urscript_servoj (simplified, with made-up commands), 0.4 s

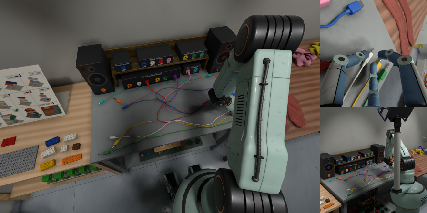R joints 25 43 121 73 -43 51, 334 -364 34, -1 -76 -65, -88 -31 37, 22, tips 0 -19 147, 16 9 146, -17 10 146. Torso joints 260. Base. Head -15 58. Camera 40 192 714, 51 -14 -85, -26 -97 0
servoj([0.4276, 0.7444, 2.1057, 1.2779, -0.7550, 0.8937])
rq_move(215)
set_thumb([0.000, -0.019, 0.147])
set_index([0.016, 0.009, 0.146])
set_middle([-0.017, 0.010, 0.146])
set_torso([0.260])
set_base([0.000, 0.000, 0.0000])
set_head([-0.2621, 1.0126])

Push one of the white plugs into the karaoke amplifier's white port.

servoj([0.4282, 0.7890, 2.0879, 1.2475, -0.7628, 0.9324])
set_thumb([0.000, -0.019, 0.146])
set_index([0.017, 0.009, 0.146])
set_middle([-0.016, 0.010, 0.146])
set_base([0.000, 0.000, -0.0002])
set_head([-0.2598, 1.0110])
